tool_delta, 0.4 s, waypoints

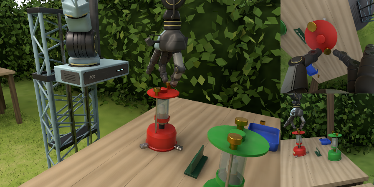R 110 174 718, 0 100 1, -39 -1 92, 35, tips 0 -30 175, 30 119 162, 0 29 178, -30 124 157. Camera 426, 0 31 95, 100 0 0

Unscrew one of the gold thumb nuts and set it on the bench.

R500500500500500589501t500500500i500503497m500501500r500501500
